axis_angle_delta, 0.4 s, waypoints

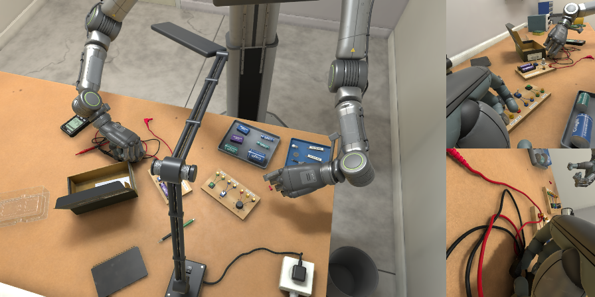R 480 -518 2, 51 -8 -85, 21 98 3, 4, tips 19 39 126, 22 71 130, 8 51 88, -12 48 79, -26 47 71. L 619 -20 95, -45 -29 -85, -27 95 -18, 27, tips 19 -24 128, 19 -87 130, 8 -52 88, -12 -48 78, -26 -47 71. Camera 1065 -216 960, -54 3 -84, 8 100 -1

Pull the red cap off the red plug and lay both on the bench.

right position: 0.1 -0.1 -0.4; rotation: 0.97 0.01 0.25 0.4; gripper: 0.0; thumb: 0.3 1.3 -0.4; index: 0.2 -1.2 -0.7; middle: 0.0 0.0 -0.7; ring: 0.0 0.0 -0.7; little: 0.2 0.1 -0.5
left position: 0.1 0.0 0.0; gripper: 2.8; thumb: 0.0 0.0 0.0; index: 0.1 0.0 0.0; middle: 0.0 0.0 0.0; ring: 0.0 0.1 -0.1; little: 0.0 0.0 -0.1
